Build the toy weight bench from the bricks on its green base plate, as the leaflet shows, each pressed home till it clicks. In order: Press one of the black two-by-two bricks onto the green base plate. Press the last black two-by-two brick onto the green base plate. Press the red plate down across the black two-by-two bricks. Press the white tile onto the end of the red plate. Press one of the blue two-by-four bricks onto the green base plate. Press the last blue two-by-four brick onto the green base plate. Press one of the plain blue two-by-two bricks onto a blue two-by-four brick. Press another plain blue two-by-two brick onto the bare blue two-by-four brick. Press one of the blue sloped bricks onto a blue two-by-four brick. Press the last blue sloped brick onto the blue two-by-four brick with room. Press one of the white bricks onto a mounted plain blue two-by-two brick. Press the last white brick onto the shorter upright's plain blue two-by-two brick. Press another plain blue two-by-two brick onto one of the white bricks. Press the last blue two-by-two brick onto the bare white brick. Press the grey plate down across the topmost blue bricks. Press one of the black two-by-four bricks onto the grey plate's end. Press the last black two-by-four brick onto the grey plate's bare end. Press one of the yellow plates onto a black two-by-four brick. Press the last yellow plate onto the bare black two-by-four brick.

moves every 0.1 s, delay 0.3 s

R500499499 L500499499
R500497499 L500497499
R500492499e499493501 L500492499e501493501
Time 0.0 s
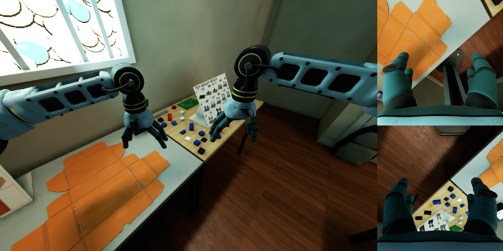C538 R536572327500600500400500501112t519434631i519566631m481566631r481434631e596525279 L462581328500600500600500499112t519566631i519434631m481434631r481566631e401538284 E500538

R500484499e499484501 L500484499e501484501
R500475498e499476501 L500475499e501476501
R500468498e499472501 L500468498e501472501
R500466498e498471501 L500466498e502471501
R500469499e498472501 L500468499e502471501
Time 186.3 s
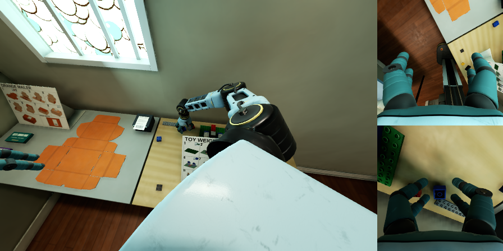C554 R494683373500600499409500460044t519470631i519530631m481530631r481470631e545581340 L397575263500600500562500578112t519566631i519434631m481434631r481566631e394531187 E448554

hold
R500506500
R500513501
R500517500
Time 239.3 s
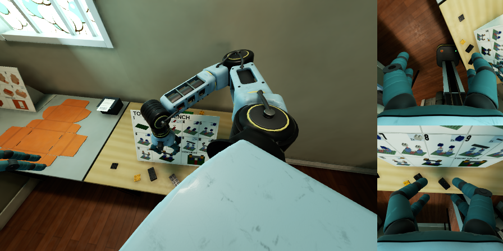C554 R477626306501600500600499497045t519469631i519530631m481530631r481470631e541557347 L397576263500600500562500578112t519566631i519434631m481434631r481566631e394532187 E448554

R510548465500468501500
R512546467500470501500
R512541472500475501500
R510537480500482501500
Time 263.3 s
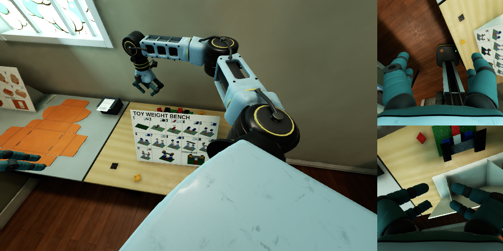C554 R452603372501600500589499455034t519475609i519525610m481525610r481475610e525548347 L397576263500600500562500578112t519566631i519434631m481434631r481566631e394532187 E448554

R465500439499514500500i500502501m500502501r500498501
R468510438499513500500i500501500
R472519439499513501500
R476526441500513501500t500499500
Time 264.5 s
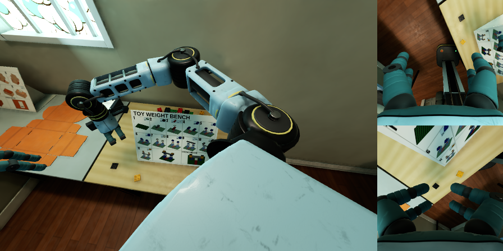C554 R425618317501600500559500419032t518476609i519524609m481524609r481476609e499552339 L397576263500600500562500578112t519566631i519434631m481434631r481566631e394532187 E448554

R505557461500513501500e485527483
R507556464500513501500e486527482
R509553467500513501500
R510550470500512501500
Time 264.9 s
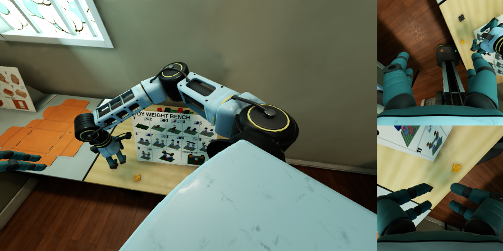C554 R424637303500600500545500411032t518476609i519524609m481524609r481476609e492560333 L397576263500600500562500578112t519566631i519434631m481434631r481566631e394532187 E448554

R509546477500510501500
R508542484500507501500
R505536491
R503529496
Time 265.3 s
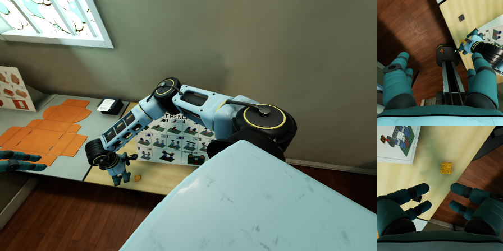C554 R426655291500600500531500405032t518476609i519524609m481524609r481476609e488569327 L397576263500600500562500578112t519566631i519434631m481434631r481566631e394532187 E448554

R502518499
hold
hold
R501500500
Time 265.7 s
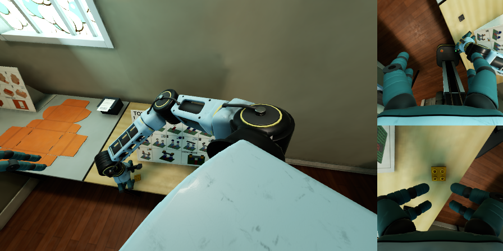C554 R428668288500600500527500404032t518476609i519524609m481524609r481476609e487577323 L397576263500600500562500578112t519566631i519434631m481434631r481566631e394532187 E448554

R501500500500500500500
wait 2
R502509501
R503517501
R503521501
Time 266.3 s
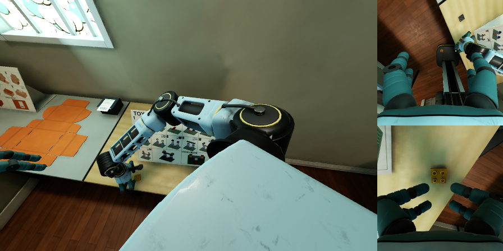C554 R428669288500600500527500404032t518476609i519524609m481524609r481476609e487578322 L397576263500600500562500578112t519566631i519434631m481434631r481566631e394532187 E448554

R502518501t500505500i500495500m500495500r500505500
R501511501
R501506500t500505500i500495500m500495500r500505500
Rt500505500i500495500m500495500r500505500
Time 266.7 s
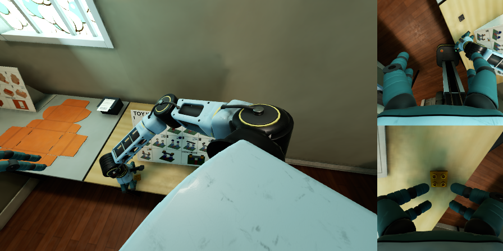C554 R428673289500600500527500404032t518476609i519524609m481524609r481476609e487580320 L397576263500600500562500578112t519566631i519434631m481434631r481566631e394532187 E448554

Rt500505500i500495500m500495500r500505500
Rt500505500i500495500m500495500r500505500
Rt500505500i500495500m500495500r500505500
Rt500505500i500495500m500495500r500505500
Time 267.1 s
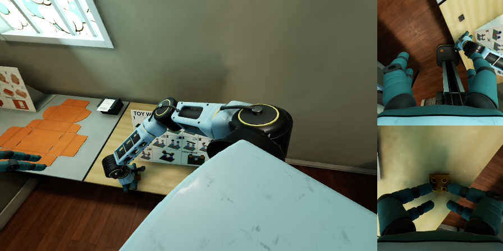C554 R428677289500600500527500404021t519482609i519518609m481519609r481482609e487582319 L397576263500600500562500578112t519566631i519434631m481434631r481566631e394532187 E448554

Rt501500500i500499500m500495500r500505500
Rt500500499i500500499m500495500r500505500
Rm500495500r500505500
Rm500495500r500505500
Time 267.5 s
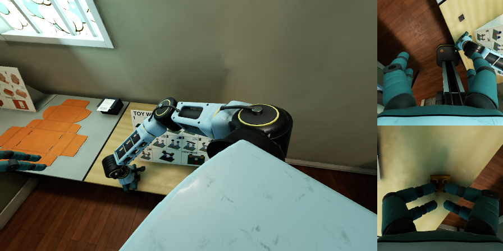C554 R428677289500600500527500404012t519486610i519514610m481513609r481488609e486582319 L397576263500600500562500578112t519566631i519434631m481434631r481566631e394532187 E448554

Rt500501499i500498499m500499499r500501499
Rt500504498i500493496m500496496r500504496
Rt500507496i500489493m500492493r500508493
Rt500508495i500488492m500491492r500509492
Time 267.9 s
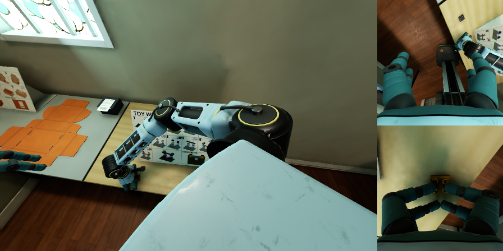C554 R428677289500600500527500404013t519486609i519515609m481507610r481493610e487582319 L397576263500600500562500578112t519566631i519434631m481434631r481566631e394532187 E448554

hold
Rt500507495i500489493m500494495r500506495
Rt500506497i500491495m500495497r500505497
hold
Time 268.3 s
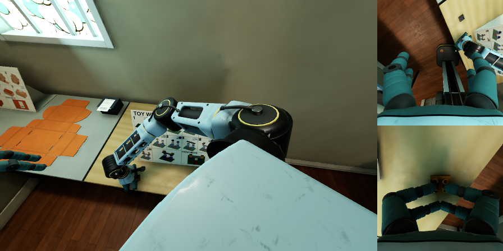C554 R428677289500600500527500404012t519487609i519514609m481506607r481495607e486582319 L397576263500600500562500578112t519566631i519434631m481434631r481566631e394532187 E448554

Ri500491494
R502500501
hold
hold
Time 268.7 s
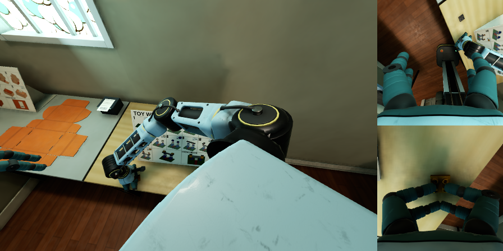C554 R428677289500600500527500404012t519487609i519514610m481506608r481495608e486582319 L397576263500600500562500578112t519566631i519434631m481434631r481566631e394532187 E448554

hold
R502497501
R501493501
R501487500
R501482501
R503473503500501500500
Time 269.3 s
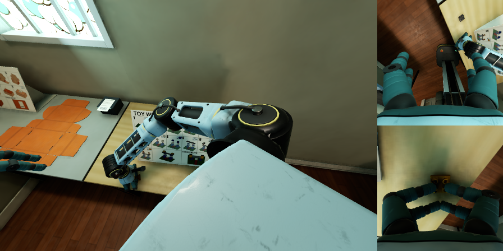C554 R428676289500600500527500404012t519487609i519515610m481506608r481495608e487582319 L397576263500600500562500578112t519566631i519434631m481434631r481566631e394532187 E448554

R504464508500502500500
R507454516500503500500t500506496i500490494m500494496r500506496
R510448523500504500500t500507495i500489493m500493495r500507495
R512444529500505499500i500488492m500492494r500508494e519467529
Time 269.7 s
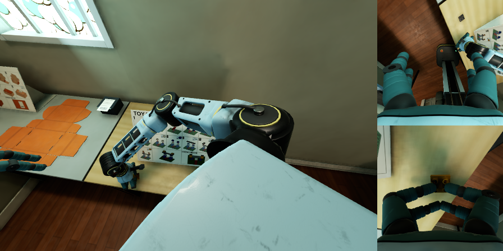C554 R429670290500600500527500404012t519487609i519514610m481506608r481495608e487579322 L397576263500600500562500578112t519566631i519434631m481434631r481566631e394532187 E448554

R513441532500505499500t500508494i500487491e522465528
R513439534500505499500
R514438535500505499500
R514438536500506499500
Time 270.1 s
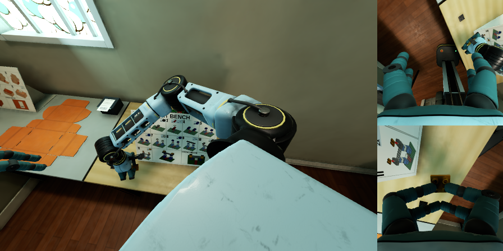C554 R431652297499600500522501402012t519487609i519515610m481506608r481495607e493570331 L397576263500600500562500578112t519566631i519434631m481434631r481566631e394532187 E448554

R515439537500506499500
R515441538500506499500
R515443540500505499500
R516448542500505499500
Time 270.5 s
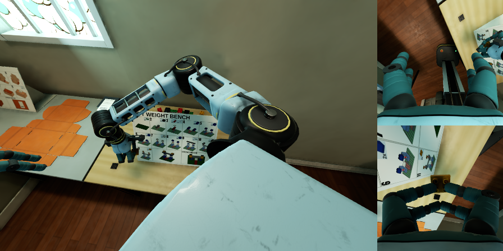C554 R436632309499600500516501401012t519487609i519515610m481506608r481495607e502559340 L397576263500600500562500578112t519566631i519434631m481434631r481566631e394532187 E448554

R517453544500505499500
R518460547500506499500
R519467551500506499500
R520476556500506499500
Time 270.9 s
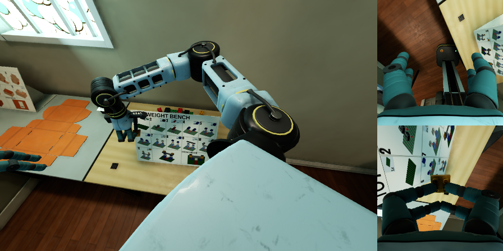C554 R441613323499600500509500400012t519487609i519515610m481506608r481495607e513550345 L397576263500600500562500578112t519566631i519434631m481434631r481566631e394532187 E448554

R521485560501506499500e523494503
R522496563501506499500
R522506564501506500500
R521518561501505500500
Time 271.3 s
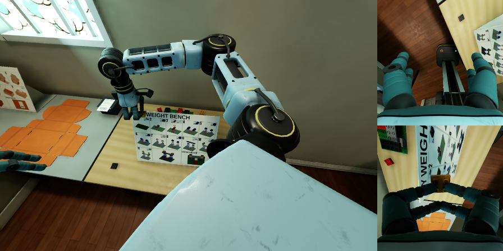C554 R447602340500600500503500400012t519487609i519515610m481506608r481495607e522547347 L397576263500600500562500578112t519566631i519434631m481434631r481566631e394532187 E448554

R519527556501505500500
R516535548501506500500
R514541543501506500500t500507496i500487490
R513546537502506500500
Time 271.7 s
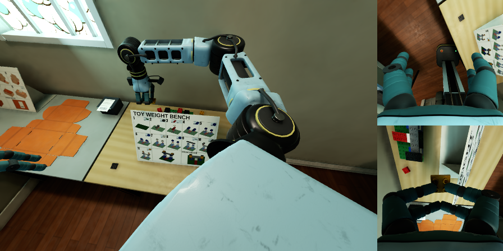C554 R454605361500600500496500400012t519487609i519515610m481506608r481495607e529547348 L397576263500600500562500578112t519566631i519434631m481434631r481566631e394532187 E448554

R511549533502505500500
R510550529502505500500
R508550525501505500500
R506548519501504500500
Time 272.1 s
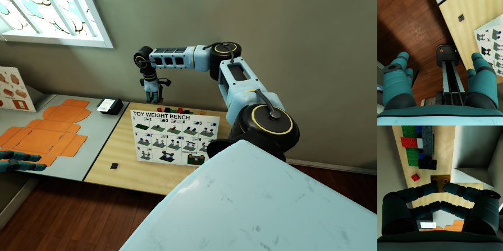C554 R458619376500600500489500401012t519487609i519515610m481506608r481495607e529552348 L397576263500600500562500578112t519566631i519434631m481434631r481566631e394532187 E448554

R504546512501503500500
R502540506
R502534502
R501521499
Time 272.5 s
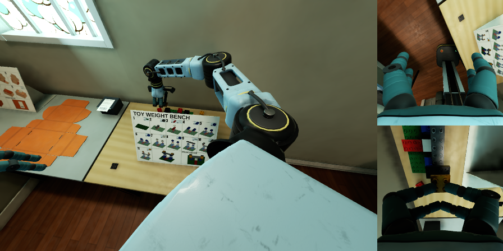C554 R461636385501600499484500401012t519487609i519515610m481506608r481495607e525559347 L397576263500600500562500578112t519566631i519434631m481434631r481566631e394532187 E448554

R501511498
R500502498
R500500498501500501500
hold
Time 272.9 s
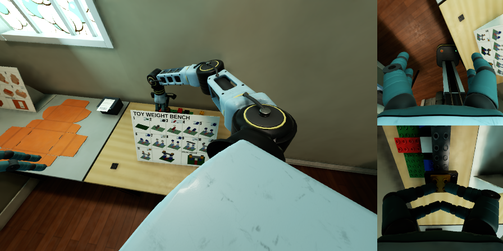C554 R461646386501600500483500401012t519487609i519515610m481506608r481495607e521564345 L397576263500600500562500578112t519566631i519434631m481434631r481566631e394532187 E448554

hold
hold
R500500499499501500500
R499502499498501501500
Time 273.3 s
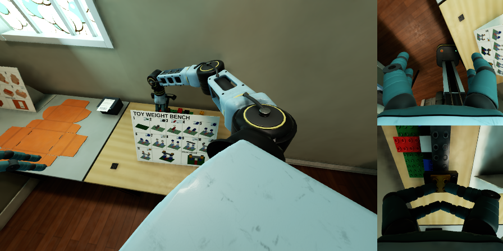C554 R461647386500600501483501401012t519487609i519515610m481506608r481495607e521565345 L397576263500600500562500578112t519566631i519434631m481434631r481566631e394532187 E448554

R499503499
R500504499
R501505499
R501507499
R501509499
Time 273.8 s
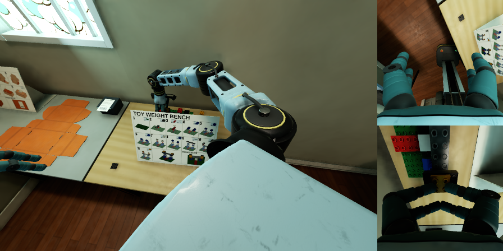C554 R461648386500600499482499402012t519487609i519515610m481506608r481495607e520565345 L397576263500600500562500578112t519566631i519434631m481434631r481566631e394532187 E448554

R501510499
R501510499
hold
R501504499
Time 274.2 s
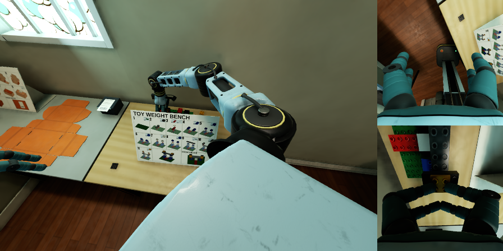C554 R461649386499600499482499402012t519487609i519514609m481506608r481495607e519566345 L397576263500600500562500578112t519566631i519434631m481434631r481566631e394532187 E448554

R501500499
R501499499
hold
hold
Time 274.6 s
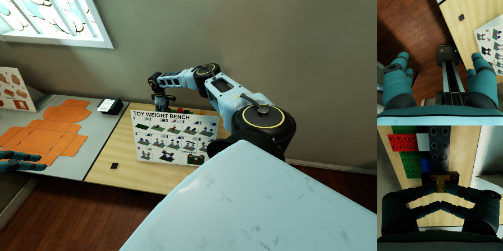C554 R460650387500600499483499402012t519486609i519514608m481506608r481495607e518567345 L397576263500600500562500578112t519566631i519434631m481434631r481566631e394532188 E448554

hold
Rt500504498i500493496m500496497r500504497
R501499499t500500499i500500499m500499500r500499500
R501498499t500498500i500502500m500502500r500498500
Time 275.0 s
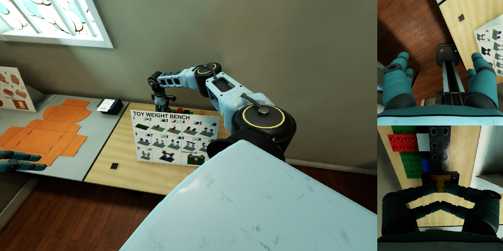C554 R461650386499600499482499402012t519487609i519515609m481506608r481495607e519566345 L397576263500600500562500578112t519566631i519434631m481434631r481566631e394532187 E448554

Rt500495500i500505500m500504500r500496500
R501497499t500489501i500510501m500515500r500486500
Rt500492500i500507500m500515501r500485501
R501497499
R500496498
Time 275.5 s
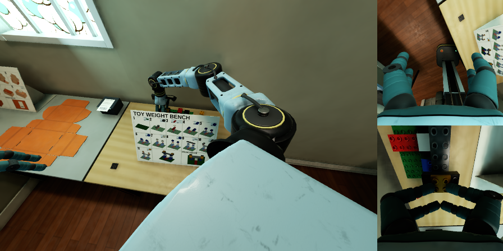C554 R461649386499600499482499402018t519483609i519518609m481509608r481491608e520566345 L397576263500600500562500578112t519566631i519434631m481434631r481566631e394532187 E448554

R500491498
R502485499500501500500
R508482501500506501500
R518483505500513502500t500499500i500501500m500502500r500498500e520488505
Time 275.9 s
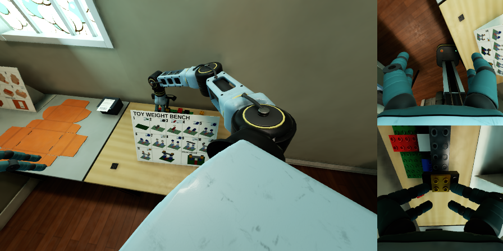C554 R461649386499600499482499402031t519477609i519523609m481522609r481478609e520566345 L397576263500600500562500578112t519566631i519434631m481434631r481566631e394532187 E448554

R533486509501524504500
R546489514503534506500m500501500r500499500
R555493517504540507500
R559497518505543507500
